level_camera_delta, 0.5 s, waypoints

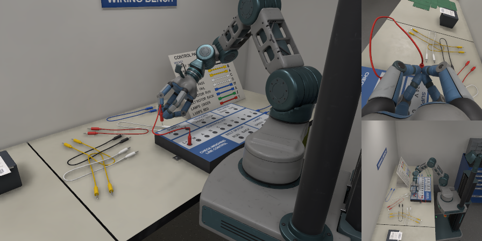R -54 368 881, -56 65 -51, -33 39 86, 4, tips 0 -15 155, 12 0 155, 0 9 153, -8 0 152. Base. Camera 1317, 0 41 91, 100 0 0

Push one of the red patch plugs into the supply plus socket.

R547533526485506501496t500519489i473500480m500476483r523500483
